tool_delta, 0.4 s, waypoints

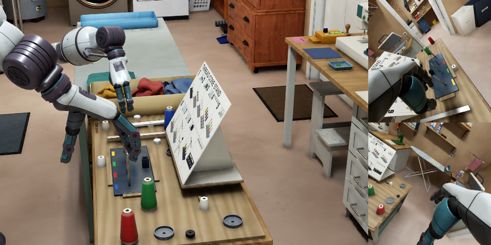R -195 567 1106, 0 100 0, 99 0 15, 119, tips 21 -14 152, 30 130 154, 6 130 155. L -233 794 1929, 12 99 6, -34 -2 94, 34, tips 22 -31 153, 34 -85 155, 9 -86 154. Base. Camera 971, -1 41 91, 100 2 0

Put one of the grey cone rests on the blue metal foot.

R500500500t500500500i500500500 L480625567503514516501t500500500i500500500m500500500 B500500500
